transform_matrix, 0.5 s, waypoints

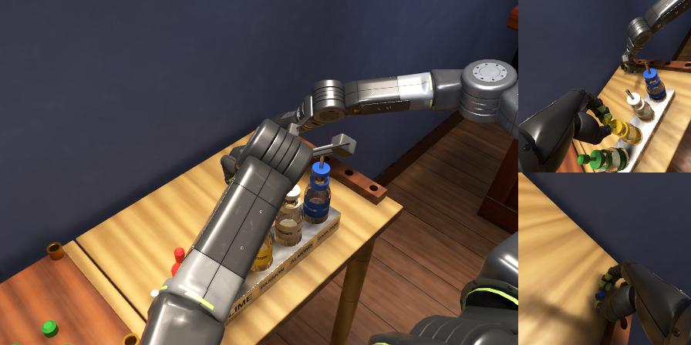R 655 -3 20, 0 0 -100, 95 31 0, 27, tips 15 26 124, 24 68 125, 7 68 125, -10 40 67, -21 39 60. L 406 232 225, 6 -3 -100, -95 29 -6, 5, tips 15 -36 124, 23 -55 125, 6 -57 125, -10 -43 56, -22 -42 51. Base. Camera -27 530 775, 60 -41 -69, -56 -83 0
right matrix: -0.305 0.952 0.000 0.655 0.952 0.305 -0.004 -0.003 -0.004 -0.001 -1.000 0.020; gripper: 0.027; thumb: 0.015 0.026 0.124; index: 0.024 0.068 0.125; middle: 0.007 0.068 0.125; ring: -0.010 0.040 0.067; little: -0.021 0.039 0.060
left matrix: -0.296 -0.954 0.055 0.406 -0.955 0.295 -0.033 0.232 0.015 -0.063 -0.998 0.225; gripper: 0.005; thumb: 0.015 -0.036 0.124; index: 0.023 -0.055 0.125; middle: 0.006 -0.057 0.125; ring: -0.010 -0.043 0.056; little: -0.022 -0.042 0.051
base: 0.000 0.000 0.000

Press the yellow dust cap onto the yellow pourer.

right gripper: 0.026; thumb: 0.015 0.028 0.124; middle: 0.007 0.067 0.125
left matrix: -0.296 -0.954 0.055 0.406 -0.955 0.295 -0.034 0.232 0.016 -0.062 -0.998 0.224; gripper: 0.000; thumb: 0.018 -0.049 0.119; index: 0.022 -0.047 0.122; middle: 0.006 -0.051 0.122
